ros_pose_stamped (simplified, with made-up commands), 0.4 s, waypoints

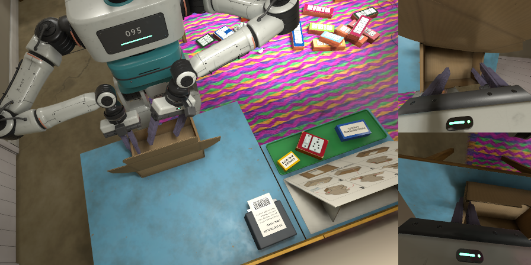R 357 -146 33, 37 0 -93, 0 100 0, 9. L 393 -17 145, 16 -45 -88, 25 -84 48, 94. Base. Camera 811 48 917, -45 6 -89, 30 95 -9
right_pose: {position: {x: 0.3572, y: -0.1461, z: 0.0326}, orientation: {x: -0.001, y: 0.982, z: 0.000, w: 0.190}}
right_gripper: {position: 0.0090}
left_pose: {position: {x: 0.3934, y: -0.0173, z: 0.1453}, orientation: {x: 0.959, y: 0.144, z: 0.047, w: 0.241}}
left_gripper: {position: 0.0938}
base: {forward: 0.0000, left: 0.0000, turn_left: 0.000}

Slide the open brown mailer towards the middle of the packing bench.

right_pose: {position: {x: 0.3977, y: -0.1331, z: 0.0341}, orientation: {x: -0.007, y: 0.981, z: -0.006, w: 0.192}}
right_gripper: {position: 0.0078}
left_pose: {position: {x: 0.4132, y: 0.0810, z: 0.1514}, orientation: {x: 0.904, y: 0.379, z: 0.061, w: 0.188}}
